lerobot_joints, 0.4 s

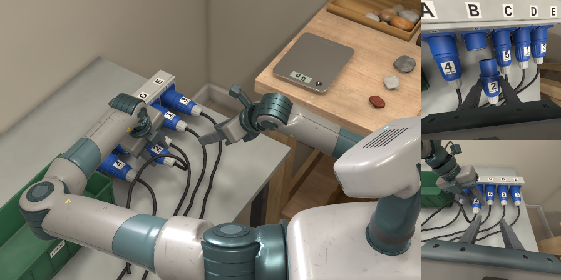R joints 56 -4 -62 91 -145 76 30, 632 266 881, 42 55 -73, 75 -66 -7, 53. L joints 57 61 -64 93 -104 67 81, 660 416 777, 28 -19 -94, 74 -57 34, 48. Torso joints 651. Camera -478 281 2072, 68 -1 -74, -2 -100 -1
{"right_j1.pos": 56.3, "right_j2.pos": -4.5, "right_j3.pos": -62.5, "right_j4.pos": 91.2, "right_j5.pos": -145.2, "right_j6.pos": 75.9, "right_j7.pos": 29.6, "right_grip.pos": 41, "left_j1.pos": 56.5, "left_j2.pos": 60.7, "left_j3.pos": -63.9, "left_j4.pos": 93.1, "left_j5.pos": -104.1, "left_j6.pos": 67.0, "left_j7.pos": 81.1, "left_grip.pos": 37, "t1.pos": 651.1}

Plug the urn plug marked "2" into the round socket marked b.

{"right_j1.pos": 56.9, "right_j2.pos": -4.3, "right_j3.pos": -62.0, "right_j4.pos": 91.7, "right_j5.pos": -144.5, "right_j6.pos": 76.7, "right_j7.pos": 29.6, "right_grip.pos": 41, "left_j1.pos": 56.2, "left_j2.pos": 59.1, "left_j3.pos": -64.7, "left_j4.pos": 87.4, "left_j5.pos": -102.8, "left_j6.pos": 68.9, "left_j7.pos": 79.0, "left_grip.pos": 29, "t1.pos": 651.2}
